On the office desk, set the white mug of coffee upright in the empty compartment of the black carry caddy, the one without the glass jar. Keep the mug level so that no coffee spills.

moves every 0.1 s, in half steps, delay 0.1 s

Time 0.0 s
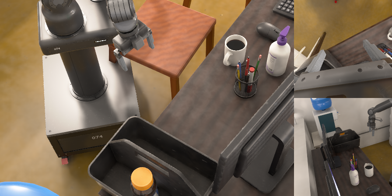C556 R463812498512599499575491566110e434720590

hold
R510500506500498500500
R524502516502492501500
R535504525503482503500
R539506526502472505500
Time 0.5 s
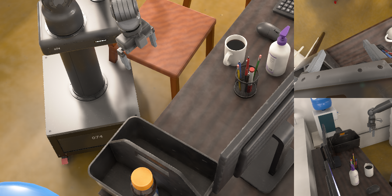C556 R466813500512599500572491569110e434720591

R539504526504466506500
R533504524504464506500
R532504521504462506500
R532504523503462508500
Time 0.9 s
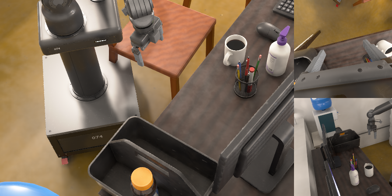C556 R474814506506600505553492585110e436721591

R532504521501462507500
R532504523501462507500
R532504521501462507500
R532504521501462507500
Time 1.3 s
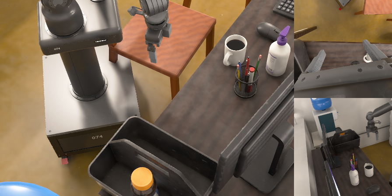C556 R481815511499600507527493596110e438722591

R532504521501464507500
R532504521500464506497
R533504520499462508500
R531504519499462508500e517514511
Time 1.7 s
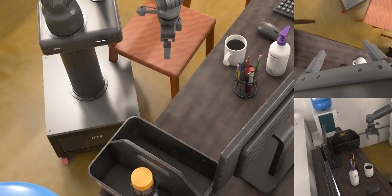C556 R488816515492599506500494600110e441724591

R531504519497462507500
R533504520498462506496
R533506520498464506500
R532504517497464507500
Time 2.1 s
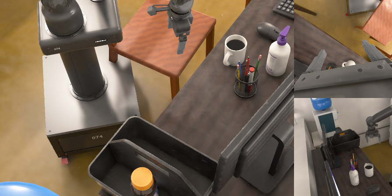C556 R495817520485599501472495596106e444726593

R534504518495462507500
R534504518495462507500
R534506518496462505500
R534506518496462505500
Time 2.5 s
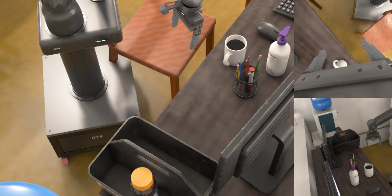C556 R502818524481598493447496585106e446728595

R535506516494464504500
R536506517494464504500
R535504516494462504500e510510519
R535506516494462504500
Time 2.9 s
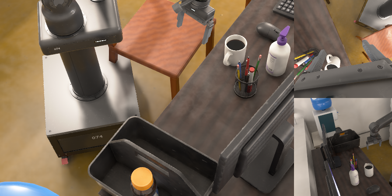C556 R510819527481597484426497567106e448730598

R536508519492462503500
R536506517492462503497
R536506517493462501500
R537506515493462501500
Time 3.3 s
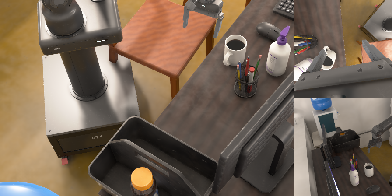C556 R517821531485595473410497543106e449732601

R538506517493464501500
R538508517493464501500
R537510515492462499500
R539510516492462499500
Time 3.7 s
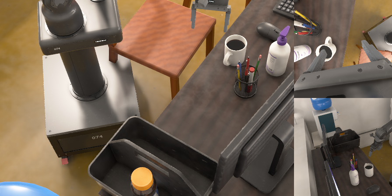C556 R525822535492593465401498517103e449733603

R539510516492462499500
R539510516492462499500
R543514517494464498500
R550520520494466498500
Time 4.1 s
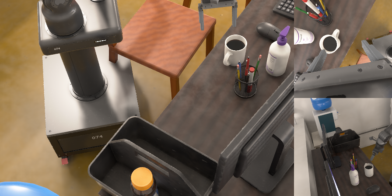C556 R534825538504591459401499488103e449733605

R548528515494474498500
R538534507
R522526498501496498500
hold
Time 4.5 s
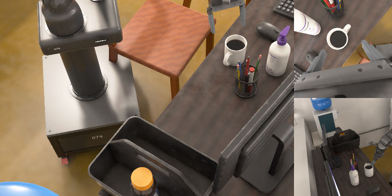C556 R543831541511590458403500474103e453736605

R500500500500500500500
hold
hold
R505504498
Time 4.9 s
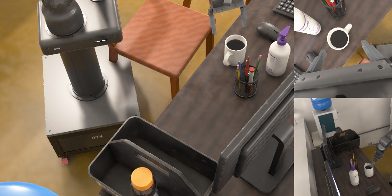C556 R543832541511590458404500473103e454737605

R511514494
R517528485
R522542478498500499500
R523554475
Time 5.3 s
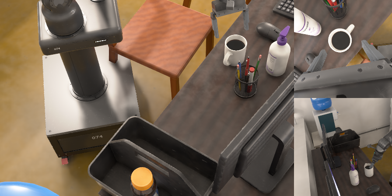C556 R546836538511590458404500474103e457740604

R519560473e537540489
R511556472e530536488
R506546479501500498490e523528490
R504532484e515518489
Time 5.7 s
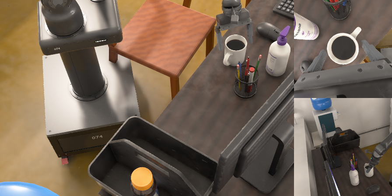C556 R550848533511590457404500474103e464748601

R504524491
R503512493
hold
R498500499
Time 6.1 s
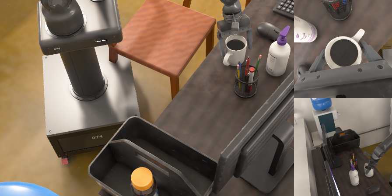C556 R551852531512590458404500474093e467751599

R497500501500500500460
R499500502500500500460
R500500500500500500460
R500500500500500500460
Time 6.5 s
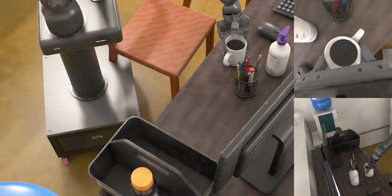C556 R550853531512590458404500474078e467751599

R500500500500500500490
R500500500500500500490
R500500500500500500490
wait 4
R500488500
R498474499
R494452498
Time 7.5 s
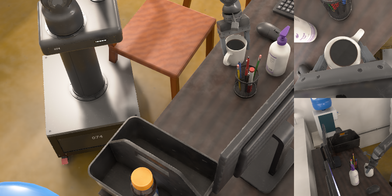C556 R550852531512590458404500474078e467751599

R484434498500502500500
R465422497500506500500
R445418491500512500500
R432422488500518500500
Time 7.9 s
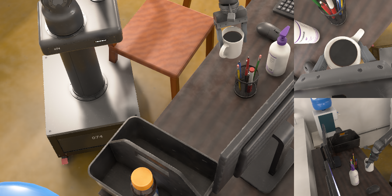C556 R545838530511590457403500476078e461743600

R424426485499520502500
R422434473500522500500
R425444455500524500500
R430456438500526500500
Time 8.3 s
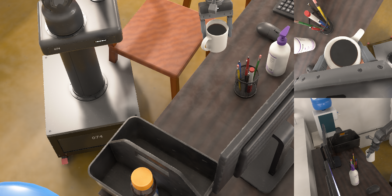C556 R529824525504590456400500491078e450732601

R435464425499526502500
R441472416499524502500e501498475
R447480410498524499500
R455486409498524499500
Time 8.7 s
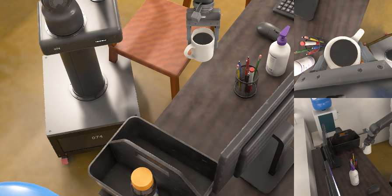C556 R516817508496590456400500510078e447729596

R456488405500524500500
R460492405500524500500
R463494403500524500500
R465496404500524500500
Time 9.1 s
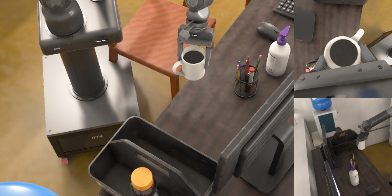C556 R507816488488590458404500528078e451732586

R465496404498524499500
R465496404498522499500
R465496404500522500500
R463496403500524500500
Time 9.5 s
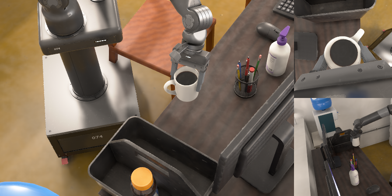C556 R500816467481590461410500544078e456738573

R465496404497524501500e523546427
R465498404497524501500e518550423
R462498405500522500500e510548416
R460500406500518500500
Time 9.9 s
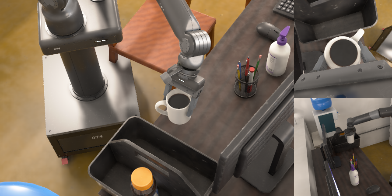C556 R492816446474590465420500560078e461747557

R463500410498514499500
R468502423
R471502437500504500500
R478502457
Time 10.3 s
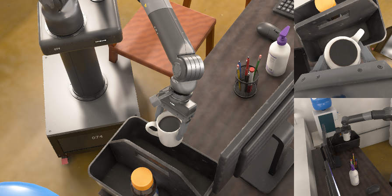C556 R485817428471590467425500566078e460756539

R486502471
R494498487
hold
hold
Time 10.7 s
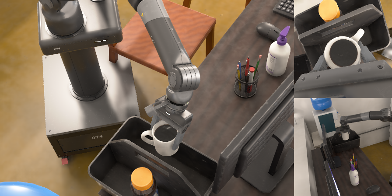C556 R482818422471590467426500567078e458759533

hold
hold
hold
hold
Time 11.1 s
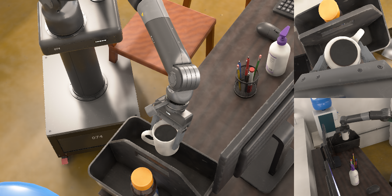C556 R482818422471590467425500567078e458759533

hold
R500498500
R498504495
R496514488
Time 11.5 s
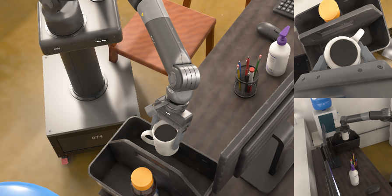C556 R482818422471590467425500567078e458759533

R494528483
R495542481
R494556487
R498564495
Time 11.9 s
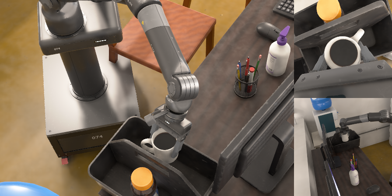C556 R481826418471590467426500567078e458763530

R500564500
R502566501
R502560501
R499556502
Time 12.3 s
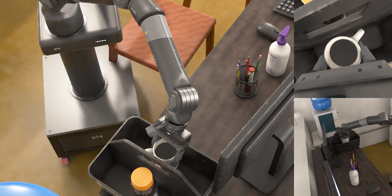C556 R481841418471590467426500567078e460768528

R499540502
R499530502
R500518500
R500510500
